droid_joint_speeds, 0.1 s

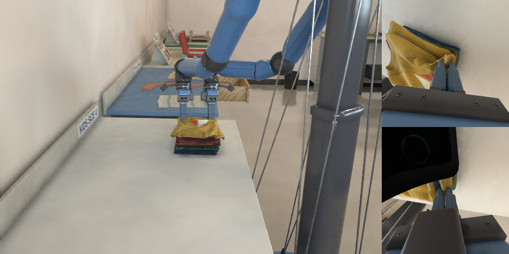R joints -24 23 65 16 -98 -32, 468 25 96, -27 18 -95, 79 -52 -32, 7. L joints -14 32 50 -6 -100 -110, 537 128 96, -27 18 -94, 79 -52 -33, 7. Torso joints 811. Base. Camera -807 1113 605, 75 -58 -31, -60 -80 2

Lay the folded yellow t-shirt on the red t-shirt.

[0.00, 0.04, -0.11, 0.00, 0.06, -0.02, 0.92, 0.01, 0.03, -0.10, 0.00, 0.06, 0.00, 0.94, -0.031, 0.000, 0.000, 0.00]
